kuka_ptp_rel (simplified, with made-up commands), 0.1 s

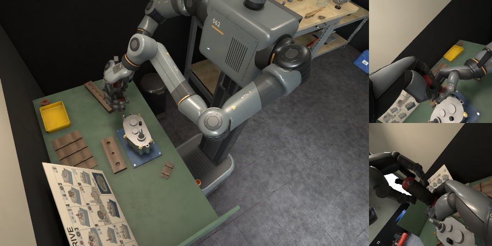R joints 2 61 -42 92 -2 49 133, 465 -176 1084, -19 98 0, 98 19 0, 5, tips 17 36 123, 24 58 124, 6 57 124, -14 58 121. L joints 63 9 -70 101 27 -90 75, 470 -201 1143, 0 0 -100, -94 34 0, 28, tips 17 -24 123, 25 -68 125, 6 -69 124, -13 -40 67. Torso joints 843. Base. Camera 698 392 1807, -42 -39 -82, -77 62 10

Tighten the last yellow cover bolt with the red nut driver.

R: PTP_REL {A1 0.09, A2 -0.05, A3 -0.06, A4 0.06, A5 -0.06, A6 -0.18, A7 0.04}
L: PTP_REL {A1 -0.18, A2 2.86, A3 0.64, A4 1.50, A5 3.51, A6 6.02, A7 -8.85}
L: GRIP(23.8)
L: SET_ring({ring_x 0.0, ring_y 0.0, ring_z -1.1})
